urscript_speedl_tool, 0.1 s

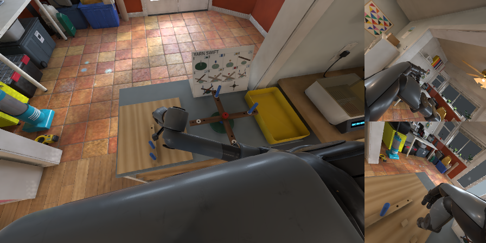R -97 568 292, -1 100 2, -60 -2 80, 34, tips 17 22 123, 26 72 125, 6 72 125, -13 40 67. L -537 5 204, -10 -1 99, 97 24 10, 96, tips 17 13 122, 29 -106 123, 6 -107 125, -18 -107 121. Base. Head -13 62. Camera 778, 0 88 48, 100 0 0

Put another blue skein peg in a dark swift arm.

speedl(in_tool([0.220, 0.004, 0.080, 0.03, 0.01, -0.70]), a=5) # right
rq_move(164) # right
set_thumb([0.000, 0.000, 0.000]) # right
set_index([0.000, 0.000, 0.000]) # right
set_middle([0.000, 0.000, 0.000]) # right
set_ring([0.000, 0.000, 0.000]) # right
speedl(in_tool([0.000, 0.000, 0.000, 0.00, 0.00, 0.00]), a=5) # left
rq_move(0) # left
set_thumb([0.000, 0.000, 0.000]) # left
set_index([0.000, 0.000, 0.000]) # left
set_middle([0.000, 0.000, 0.000]) # left
set_ring([0.000, 0.000, 0.000]) # left
set_base([0.000, 0.000, 0.00])
set_head([0.00, 0.00])
